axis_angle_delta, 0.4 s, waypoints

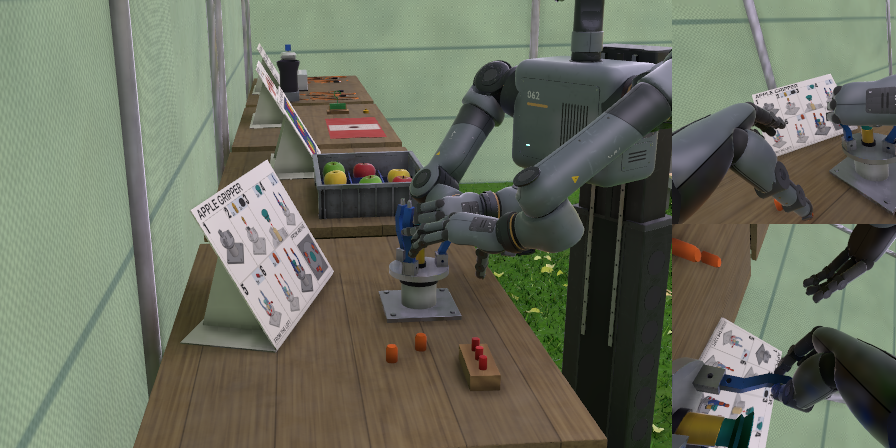R 521 0 1042, 48 -84 -26, 87 42 25, 2, tips 17 33 123, 25 58 125, 6 45 64, -14 42 57. L 569 170 1041, -7 -61 -79, -61 65 -45, 96, tips 17 13 122, 29 -106 123, 6 -107 125, -18 -107 121. Base. Camera 1458 1175 1510, -52 -80 -29, -83 55 -2

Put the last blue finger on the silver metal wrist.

right position: 0.0 0.0 -0.9; gripper: 0.0; thumb: 0.2 0.7 -0.2; index: -0.1 -0.8 -0.3; middle: 0.0 0.0 0.0; ring: 0.0 0.0 0.0
left rotation: -0.03 -0.46 0.88 0.1; thumb: 0.0 0.0 0.0
base: 0.0 0.0 0.0
